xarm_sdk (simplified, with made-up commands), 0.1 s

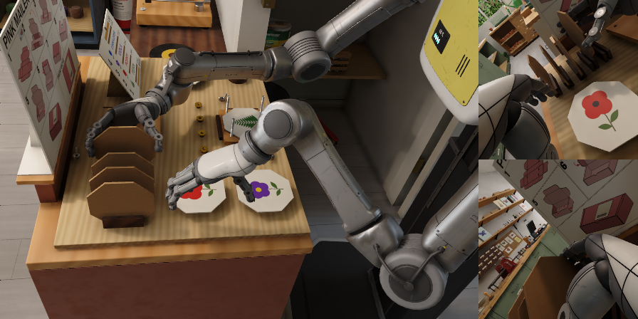R 734 38 124, -10 99 -13, 99 10 0, 104, tips 8 -17 129, 25 121 131, 7 118 133, -11 119 128. L 550 136 91, 0 0 -100, -99 -11 0, 104, tips 7 26 126, 25 -127 126, 7 -128 125, -11 -129 122. Base. Camera 581 695 735, -10 -72 -69, -99 2 11
right.set_servo_cartesian([733.8, 38.1, 123.9, 178.8, -82.3, 97.1])
right.set_gripper_position(850)
right.move_thumb(8.0, -16.8, 128.8)
right.move_index(25.2, 120.8, 130.6)
right.move_middle(6.6, 118.0, 132.8)
right.move_ring(-11.2, 119.4, 128.1)
left.set_servo_cartesian([549.6, 135.9, 91.5, -180.0, 0.1, -83.7])
left.set_gripper_position(850)
left.move_thumb(6.9, 25.7, 125.9)
left.move_index(24.9, -127.2, 125.7)
left.move_middle(6.5, -128.0, 125.5)
left.move_ring(-11.4, -128.6, 121.5)
base.move(0.0, 0.0, 0.0)

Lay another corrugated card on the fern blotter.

right.set_servo_cartesian([704.5, 18.0, 143.5, 179.2, -73.7, 96.6])
right.move_thumb(7.7, -11.2, 129.9)
right.move_index(24.9, 113.2, 133.5)
right.move_middle(6.5, 115.0, 133.5)
right.move_ring(-11.1, 116.7, 129.0)
left.set_servo_cartesian([548.9, 135.6, 91.8, -179.9, 0.1, -83.7])
left.move_thumb(7.0, 25.4, 126.6)
left.move_index(24.8, -127.4, 125.6)
left.move_middle(6.5, -128.7, 125.3)
left.move_ring(-11.5, -128.6, 121.9)
